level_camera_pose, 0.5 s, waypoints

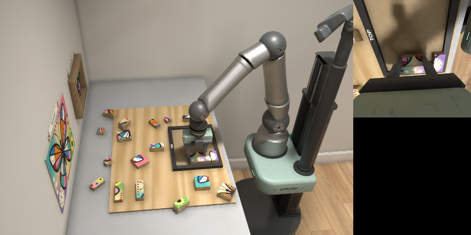R 87 1027 1026, 0 100 0, 99 0 10, 54. Base. Camera 1066, 0 63 78, 100 -1 0
R522757506500600500599500510054 B500500500

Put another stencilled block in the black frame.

R522757506500600500599500510069
